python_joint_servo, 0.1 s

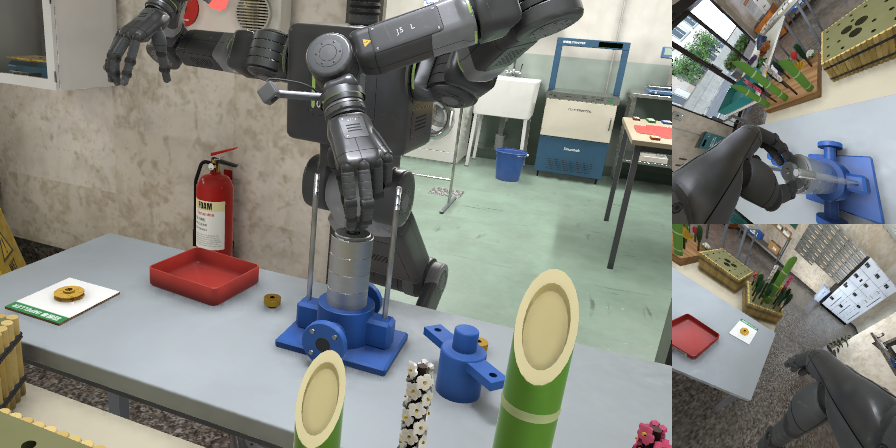R joints 116 96 -72 140 -86 91 -136, 291 -340 323, 0 0 -100, 100 0 0, 96, tips 15 -12 123, 21 106 124, 4 106 125, -13 107 122, -28 104 102. L joints 125 37 -126 113 77 -89 112, 463 246 204, -12 11 -99, -71 -70 0, 28, tips 14 -25 124, 24 -68 125, 7 -69 126, -10 -40 63, -22 -39 57. Torso joints 277. Base. Camera 1181 615 455, -83 -46 -31, -50 86 7
right.servo_j([2.021, 1.682, -1.263, 2.450, -1.506, 1.588, -2.369])
right.gripper.move(0.096)
right.move_thumb(0.015, -0.012, 0.123)
right.move_index(0.021, 0.106, 0.124)
right.move_middle(0.004, 0.106, 0.125)
right.move_ring(-0.013, 0.107, 0.122)
right.move_little(-0.028, 0.104, 0.102)
left.servo_j([2.184, 0.647, -2.202, 1.972, 1.345, -1.551, 1.958])
left.gripper.move(0.028)
left.move_thumb(0.014, -0.025, 0.124)
left.move_index(0.024, -0.068, 0.125)
left.move_middle(0.007, -0.069, 0.126)
left.move_ring(-0.010, -0.040, 0.063)
left.move_little(-0.022, -0.039, 0.057)
torso.move(0.277)
base.move(0.000, 0.000, 0.000)

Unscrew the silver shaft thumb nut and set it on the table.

right.servo_j([2.022, 1.683, -1.261, 2.449, -1.505, 1.589, -2.370])
left.servo_j([2.202, 0.847, -2.185, 2.120, 1.138, -1.320, 1.515])
left.move_middle(0.007, -0.069, 0.125)
left.move_ring(-0.010, -0.040, 0.065)
left.move_little(-0.022, -0.039, 0.059)
